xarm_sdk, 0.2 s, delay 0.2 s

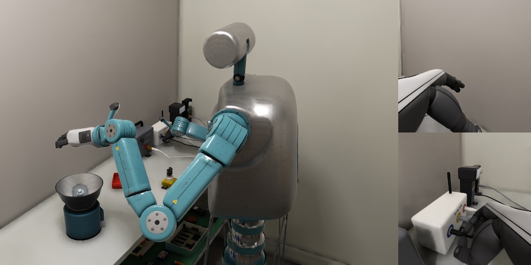R 460 -443 33, 63 -15 -76, -23 -97 0, 1, tips 18 35 106, 18 59 106, 6 43 69. L 547 212 314, 45 -70 -55, -84 -54 -1, 96, tips 15 12 123, 21 -106 124, 4 -106 125. Base. Camera -63 1270 878, 19 -89 -41, -98 -22 4
right.set_servo_cartesian([459.6, -442.7, 33.4, -179.8, -40.3, -13.3])
right.set_gripper_position(13)
right.move_thumb(17.6, 34.7, 105.6)
right.move_index(18.4, 59.1, 106.5)
right.move_middle(6.2, 43.2, 68.9)
left.set_servo_cartesian([546.6, 211.8, 313.8, -179.4, -56.9, -58.0])
left.set_gripper_position(850)
left.move_thumb(15.2, 11.9, 123.1)
left.move_index(21.2, -105.6, 124.3)
left.move_middle(4.1, -106.2, 125.3)
base.move(0.0, 0.0, 0.0)

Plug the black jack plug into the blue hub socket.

right.set_servo_cartesian([458.2, -443.3, 31.5, -180.2, -39.8, -13.1])
right.set_gripper_position(105)
right.move_thumb(17.7, 29.0, 106.1)
right.move_index(16.8, 68.4, 107.9)
right.move_middle(6.0, 43.8, 77.1)
left.set_servo_cartesian([546.6, 211.6, 313.7, -179.3, -56.9, -58.0])
base.move(-0.1, 0.0, 0.0)
